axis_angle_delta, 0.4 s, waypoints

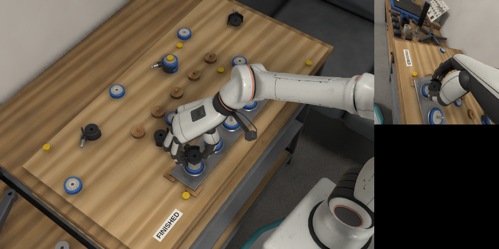R 462 157 96, 0 0 -100, 61 79 0, 43, tips 22 34 177, 34 97 178, 9 98 177, -14 61 79, -31 59 72. Base. Camera 5 650 1190, 40 -41 -82, -72 -69 -1

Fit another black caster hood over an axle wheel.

position: 0.0 0.1 -0.5; rotation: 0.64 0.28 0.72 0.5; gripper: 2.8; thumb: 0.2 1.6 -0.3; index: -0.1 -0.8 -0.2; middle: 0.0 -0.7 -0.2; ring: 0.0 -0.1 0.0; little: 0.1 0.0 0.0
base: 0.0 0.0 0.0
